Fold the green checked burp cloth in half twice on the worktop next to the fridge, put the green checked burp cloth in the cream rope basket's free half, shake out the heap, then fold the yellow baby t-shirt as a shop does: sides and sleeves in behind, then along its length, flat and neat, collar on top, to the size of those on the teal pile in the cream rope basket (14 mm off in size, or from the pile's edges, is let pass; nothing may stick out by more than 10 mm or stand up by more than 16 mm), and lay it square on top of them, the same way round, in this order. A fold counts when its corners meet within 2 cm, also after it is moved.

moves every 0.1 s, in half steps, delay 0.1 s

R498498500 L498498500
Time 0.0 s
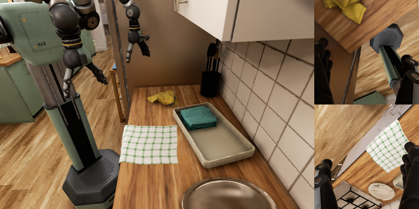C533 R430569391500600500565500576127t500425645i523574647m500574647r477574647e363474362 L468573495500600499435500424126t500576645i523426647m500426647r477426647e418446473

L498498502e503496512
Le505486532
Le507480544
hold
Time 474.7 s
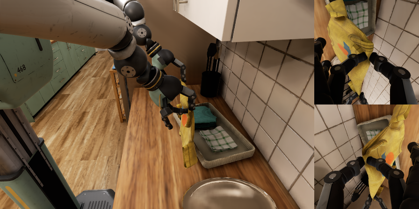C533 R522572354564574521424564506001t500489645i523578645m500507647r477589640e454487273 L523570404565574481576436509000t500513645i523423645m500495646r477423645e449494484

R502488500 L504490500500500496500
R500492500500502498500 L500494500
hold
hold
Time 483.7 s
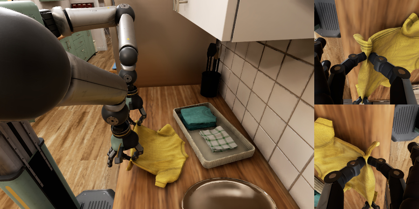C533 R470626352506599511400506498001t500489645i523578645m500507647r477589640e466510284 L470624403506599489600494502000t500512645i523423645m500494647r477423645e459517475

R445514498496500504500 L443512498502500504500e507510491
R449514497496500504500 L448514500503500506500e507508491
R462516498496500504500 L462516498
R474522501498500504500 L472520499502500504500
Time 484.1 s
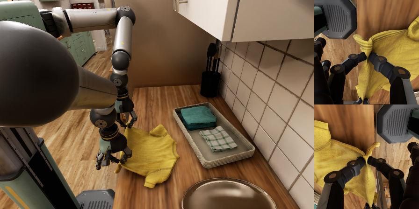C533 R459629352503600509400503498001t500489645i523578645m500507647r477589640e467513286 L459628403503599490600497502000t500512645i523423645m500494647r477423645e460519473

R486532502e502538500 L484532500502500504500
R496540500500500502500e497554490 L496540500
R500544500 L500544500
R502544500 L502542498
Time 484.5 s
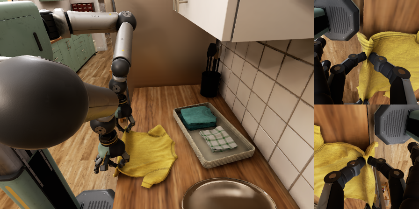C533 R457637352500600509400500498001t500489645i523578645m500507647r477589640e467520286 L457635403501600492600499502000t500512645i523423645m500494647r477423645e460524471

R506536499 L504536500
R508526501 L508528501
R508516501 L508518501
R504510500 L506510499
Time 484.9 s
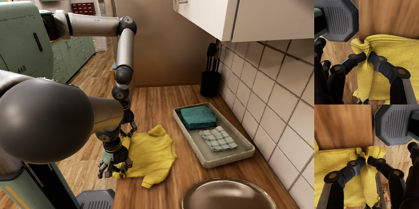C533 R459644352500600508400500498001t500489645i523578645m500507647r477589640e467527287 L459643403501600492600499502000t500512645i523423645m500494647r477423645e460530470

R500504500
hold
R498500500
hold
L498500500
hold
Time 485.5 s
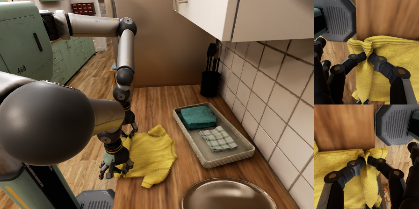C533 R459646352500600509400500498001t500489645i523578645m500507647r477589640e467528287 L459644403501600491600499502000t500512645i523423645m500494647r477423645e460531470

hold
L498500500
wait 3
R498502500 L498502500
R498504500t500513494 L498506500m500519490
R496504500t500506496i500506497m500488493r500504497 L496504500t500493497i500493497m500511494r500493497
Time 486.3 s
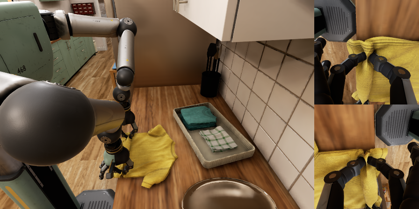C533 R459646352500600509400501498001t500489645i523578645m500507647r477589640e467528287 L459644403501600491600499502000t500512645i523423645m500494647r477423645e460531470

R494502499t500493499i500516491m500505498r500506496 Lt500506499i500486492m500493498r500486492
R492500499t500485500i500518489m500517500r500512491 L494500501t500514500i500479487m500481500r500479487
R492500499t500483501m500520501r500511491 L490500499t500516500m500479500
R490500499t500484500i500511492m500516501r500507495 L490498499t500515500i500489492m500483501r500489492
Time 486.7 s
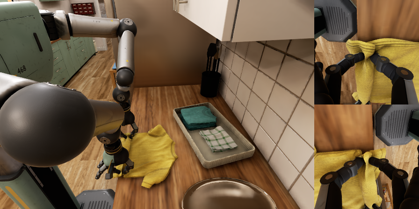C533 R458646352500600509400500498016t500482644i523593637m500515646r477596635e467528287 L459645403501600491600499502016t500519644i523407636m500485646r477407636e460531470

R490500501t500488500i500508494m500507500r500504496 L492498499t500507500i500493495m500493500r500493495
R492498501t500491500i500506495r500502498 L492498501
R492498501t500494500r500502498 L490498501
R492498499t500497500i500501499r500503498 L490498499m500501500
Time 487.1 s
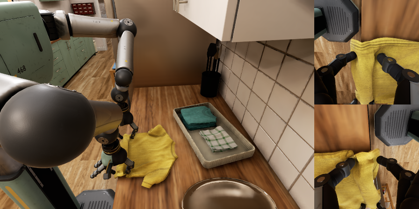C533 R457646352500600509400501498040t500469645i523602630m500526647r477600632e467529287 L457645403501600492600499502037t500528645i523398629m500474646r477398629e460532470

R490500499t500499500r500504496 L492500499t500495499i500502502m500508498r500502502
R490500499t500501500r500502498 L492500499t500491498i500506505m500514496r500506505
R492500501t500502500e497508494 L492498501t500489497i500506505m500516495r500506505
R494498501t500504500e495512492 L494498501t500502501i500498498m500494502r500498498
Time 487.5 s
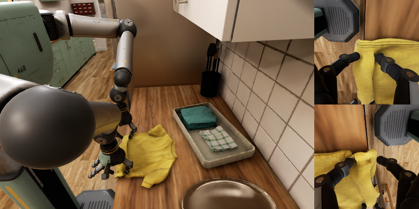C533 R455646352500600509400501498042t500467645i523603629m500526647r477602629e467529287 L456645403501600491600499502027t500525644i523399631m500480645r477399631e460532470

Rt500504500 L496498500
R498492498t500504500 L496492500
R500482500t500504500e497498490 L498482500
R502470500 L502470500e504472502
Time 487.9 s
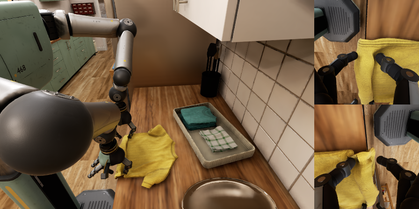C533 R455646352500600508400500498039t500470645i523603629m500526647r477603629e466530286 L455644403501600492600499502032t500525645i523398630m500476646r477398630e460532470

R502466500 L506464499e504468502
R502476500 L504476500
R500490500 L500492500
hold
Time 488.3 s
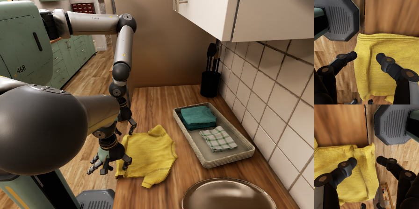C533 R456640352500600509400500498036t500473645i523603629m500526647r477603629e466527284 L456638403501600491600499502034t500527645i523397629m500475646r477397629e460527471

hold
hold
hold
R502492498t500499500 L498492504
R507484493 L503484512498498500500
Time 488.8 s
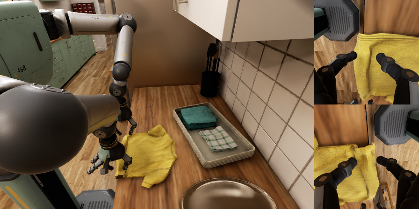C533 R456640352500600509400500498036t500473645i523603629m500526647r477603629e466527284 L456638403501600491600499502034t500527645i523397629m500475646r477397629e460527471

R517472488502502500500 L510472521496496500500
R525464485 L515464529496494500500
R532458480504502498500 L522458536496494498500
R542454475504504498500 L531454543496492498500
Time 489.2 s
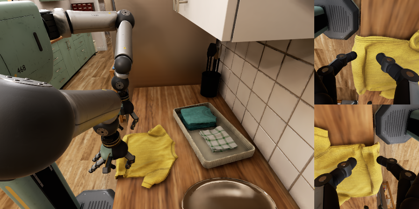C533 R461633349501600510400501499036t500472645i523603629m500526647r477603629e464523280 L459632408501599489600499505034t500527645i523397629m500475646r477397629e457523477

R547462473502506500500 L537460544496492500500
R549472473502506500500 L543468544496492500500
R555476472500506500500 L549474543498492500500
R555480470500508500500 L553478543500492500500
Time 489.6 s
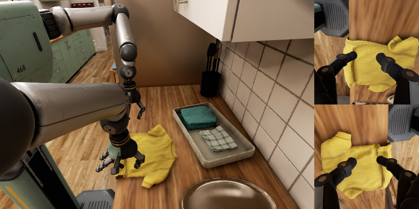C533 R471626343502599512400501504037t500472645i523603629m500526647r477603629e460517272 L468624417502599486599499511034t500527645i523397629m500475646r477397629e450517488

R557484470500508500500e495482492 L559482542500492500500e489480509
R557488468498508500500 L563486539500492500500e496482502
R550490475498506500500 L556490532500494500500e502492496
R540494480498504500500 L547494525500496500500e504500496
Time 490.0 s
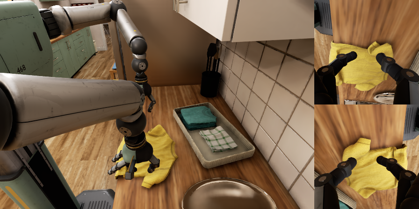C533 R484623336502599511400501509037t500472645i523603629m500526647r477603629e458513270 L481620426502599486599500517034t500527645i523397629m500475646r477397629e447513492

R529496485500504500500 L532496519
R517498490 L519498510502498500500
R506498495500502500500 L507498505
L500498500
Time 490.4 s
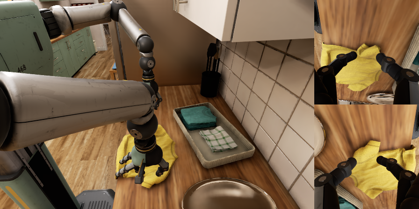C533 R490623333501599510401500512037t500472645i523603629m500526647r477603629e458513269 L488620430502599486598500519034t500527645i523397629m500475646r477397629e447512491

hold
hold
R494500503t500498500m500502500 L496500496t500502500m500498500
R492502505500498500500t500495500m500506500 L493500491t500506500m500495500
R487502509t500491500m500509500 L488502485498502500500t500509500m500491500
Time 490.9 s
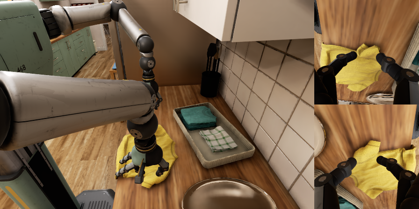C533 R490623334501599510401500512037t500472645i523603629m500526647r477603629e458513269 L488620430502599486598500519035t500527645i523397629m500474647r477397629e448512491

R483504514502498500500t500489500m500511500 L484502482498504500500t500511500m500489500
R478508518502496500500t500488500m500511500 L479506476500504500500t500512500m500488500
R476510521502496500500t500487500m500512500 L477508470500504500500t500513500m500488500
R474512523502496500500t500487500m500512500 L476512466500506500500t500513500m500488500
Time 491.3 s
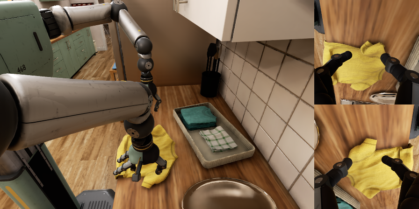C533 R487624337501599511400500510058t500462645i523603629m500537647r477603629e459514270 L485621425502599486599501517056t500537645i523397629m500464647r477397629e449513490

R474512523502496502500t500487500m500512500 L476514466498506500500t500513500m500488500
R474514523502496502500t500488500m500511500 L476514468498506500500t500513500m500488500
R475516525502494500500t500491500m500508500 L476514468498506500500
R475516525502494500500 L476516468500506500500
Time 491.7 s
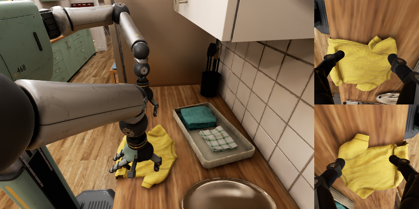C533 R482627342500599513400499507085t500448645i523603629m500551647r477603629e460517273 L481624418501599485599501512084t500551645i523397629m500449647r477397629e451516487

R474518523504496502500 L477518470500506500500
R476518521504496502500 L477518470498506500500
R476518521502496500500 L479518472498506500500e518510476
R476520523502496500500 L479520472498506502500e517514472
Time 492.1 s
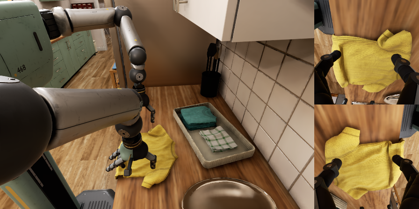C533 R477631347499599515400498503094t500444645i523603629m500555647r477603629e462520275 L476628412500599484600501508093t500556645i523397629m500445647r477397629e454519483

R478522522502496502500 L479522474e514520476
R480522520500496504500 L479524476498504502500
R482520518500496502500 L482522480498504502500
R486516516502496502500 L486520483498504502500
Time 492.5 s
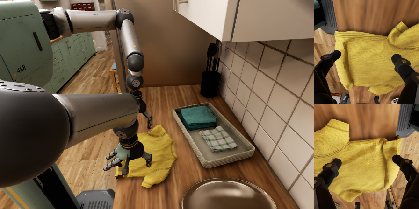C533 R472636352497599516400497500095t500443645i523603629m500555647r477603629e464524279 L472634406498599484600503504094t500557645i523397629m500445647r477397629e457522478

R487516511 L489516487
R491510507 L491512491500502500500
R492504503 L493506495
R496502502 L496502496
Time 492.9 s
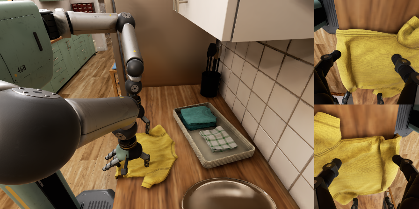C533 R470640355496599517400496498095t500443645i523603629m500555647r477603629e464527281 L470638403496598483600504502094t500557645i523397629m500445647r477397629e458526475

hold
R498498500
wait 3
L498496500
hold
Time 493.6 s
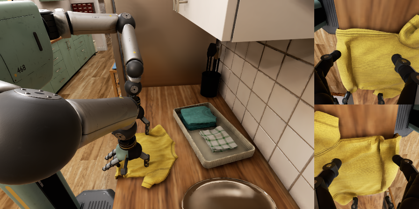C533 R470640355496599517400496498095t500443645i523603629m500555647r477603629e464527281 L469638403496598483600504502094t500557645i523397629m500445647r477397629e458526475

hold
hold
R498506500 L498506500
R498514500500500498500 L498514500500500498500
R498518500500500496500 L498518498502500496500
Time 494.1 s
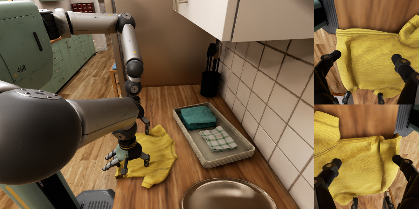C533 R470640355496599517400496498095t500443645i523603629m500555647r477603629e465528281 L470638403496598483600504502094t500557645i523397629m500445647r477397629e458526475

R500518500499500494500 L498520498502500496500
R500518500 L498518498
R498514500498500498500 L498514498500500496500
R498506498498500498500e505498511 L498506498
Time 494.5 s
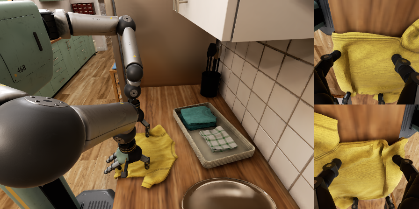C533 R470645355498599516400499498095t500443645i523603629m500555647r477603629e465530282 L470643402499599484600502502094t500557645i523397629m500445647r477397629e459529474

hold
R498498500
hold
hold
R498500500 L498502500
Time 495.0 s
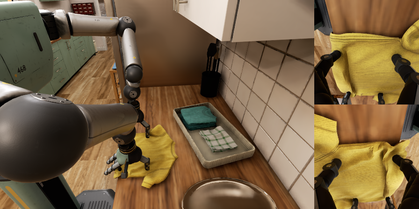C533 R470646355499599515400499498095t500443645i523603629m500555647r477603629e465530283 L470644402500599484600500502094t500557645i523397629m500445647r477397629e458530474

R498504500 L498504500
R498506500 L498506500
R498506500
hold
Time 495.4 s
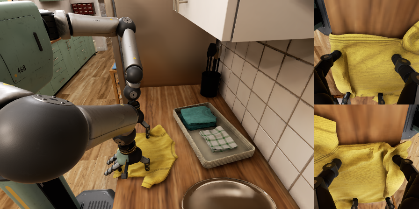C533 R470647355499599515400499498095t500443645i523603629m500555647r477603629e465531284 L470645402500599484600500502094t500557645i523397629m500445647r477397629e458531474

R498500500
R498502500 L498500498
hold
R498500500
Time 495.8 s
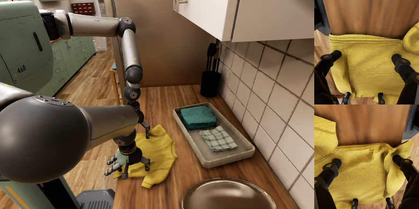C533 R470647355499599515400499498095t500443645i523603629m500556647r477603629e465531284 L470645402500599484600500502094t500557645i523397629m500445647r477397629e458531474

L498500500
Rt500497500m500502500 Lt500502500m500498500
R500500500t500493500m500506500 L502500500t500506500m500494500
R504500502t500488499m500511499 L504500500t500509500m500491500
R504502502t500485498m500514499 L504500500t500512500m500490500
R504502500t500486498m500513499 L504502500t500511499
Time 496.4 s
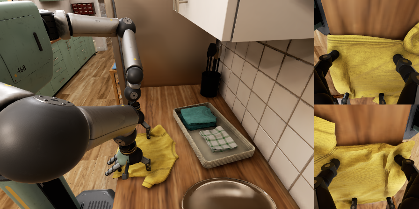C533 R471647355499599515400499498105t500438645i523603629m500561647r477603629e465531284 L470645402500599484600500502103t500561645i523397629m500440647r477397629e459531473

R504500500m500505500 L504502500t500509499
R506500499t500495499m500498501 L504500500t500506499
R506500501t500499500m500495501 L506500501t500504499
R504500502t500501500 L506500501t500503499
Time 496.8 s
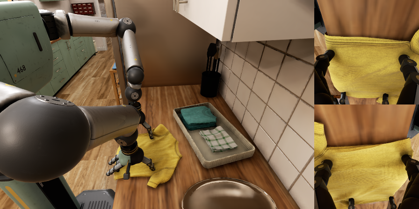C533 R472647355499599515400500498127t500426643i523603629m500571646r477603629e465531284 L471645402500599484600500502121t500571645i523397629m500433647r477397629e459531473

R504500500t500506502m500496501 L504500500
R506500499t500511503i500497503m500491503r500497503 L504500500t500501499
R508500499t500515504i500494505m500484504r500494505 L506502499
R508502501t500514504i500494505m500483504r500494505 L510500501t500499500
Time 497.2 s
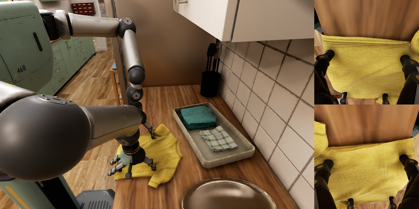C533 R473647355499599515400500498121t500429644i523602629m500567647r477602629e465531285 L473646402500599484600500502122t500573644i523397629m500433647r477397629e459531473

R508504501t500511502i500494505m500487502r500494505 L512500501
R510504499t500506501i500494505m500492501r500494505 L512502501t500498501
R510504499t500503500i500494505m500497500r500494505 L510500499t500498501
R510504499i500494504m500500499r500494504 L510500499t500497501
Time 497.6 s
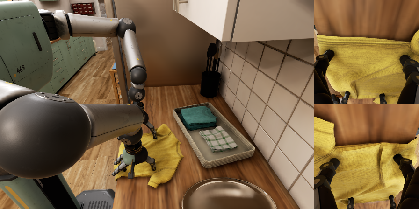C533 R476647355499599515400500498101t500439647i523596635m500557649r477596635e466531285 L475646402500599484600500502122t500572644i523397629m500432647r477397629e459531472

R512502499t500499499i500498501m500502499r500498501 L512502501
R510502499i500502499r500502499 L508502501t500498501
Ri500501499m500501499r500501499 L504500500
Rt500500499i500501499r500501499 Lt500498501
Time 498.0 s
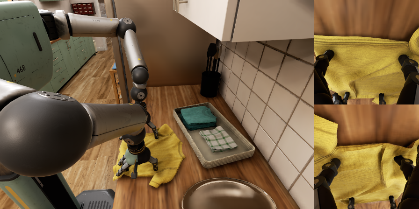C533 R478647355500599515400500498101t500441646i523591638m500559648r477591638e466531285 L478646402501599484600500502120t500570645i523397629m500432647r477397629e459531472

Ri500502498r500503498
Ri500504497r500504497
Ri500505496r500505496
Ri500504497r500504497
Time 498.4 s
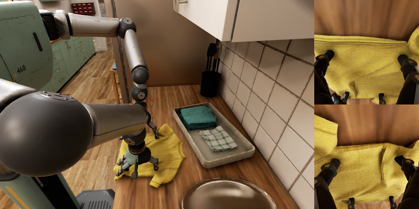C533 R478647355500599515400500498102t500440645i523593636m500560647r477594636e466531285 L478645402501599484600500502119t500569645i523397629m500432647r477397629e460531471

Ri500504497
Rr500502498
Ri500502498r500502498
Ri500502499m500501500r500502498
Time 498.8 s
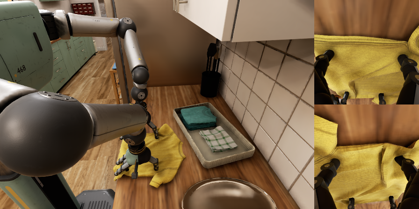C533 R478647355499599515400500498102t500440645i523598633m500560647r477599633e466531285 L478645402501599484600500502119t500569645i523397629m500432647r477397629e460531471

Rt500497500m500503500
R496500500t500490501i500503498m500509500r500507494
Rt500487500i500502498m500513499r500507494
R496500500t500490500i500502498m500511499r500504496
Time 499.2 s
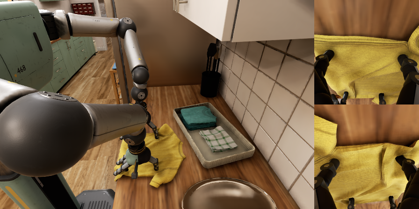C533 R478647355499599515400500498109t500437646i523600631m500563647r477598633e466531285 L478645402501599484600500502119t500569645i523397629m500432647r477397629e460531471

R496500498t500490498r500502498
Rt500492498i500503497 Lt500499500
R498498500t500493498 L496500500t500499500
R496498500 Lt500500499
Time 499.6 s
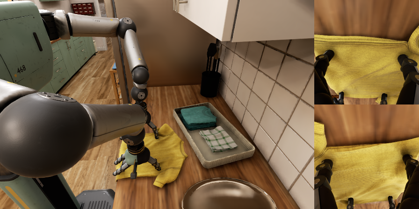C533 R477647355499599515400500498127t500425645i523600632m500574646r477602629e466531285 L478645402501599484600500502119t500569645i523397629m500432647r477397629e460531471

Rt500499500 Lt500499500
R496496500t500503501 L498498500t500499500
R496492500 L498494500t500500501
R498486500t500503501 L498488500
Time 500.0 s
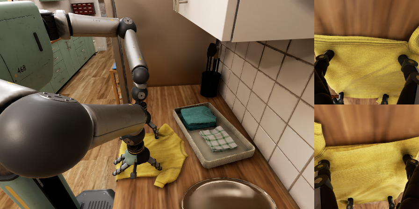C533 R477647355499599515400499498127t500421644i523600632m500574646r477603629e466531285 L478645402500599484600500502119t500569644i523397629m500432647r477397629e459531472

R500478498 L498478502
R500472496 L500472504
R500480496 L500478502
hold
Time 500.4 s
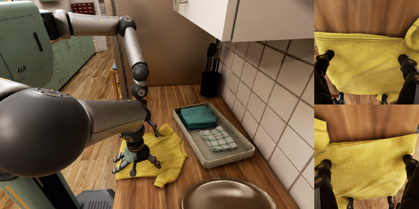C533 R477643355499599515400499498127t500424645i523600632m500574646r477603629e466528284 L478641403500599484600500502119t500569645i523397629m500433647r477397629e459528473

R498498500
hold
hold
hold
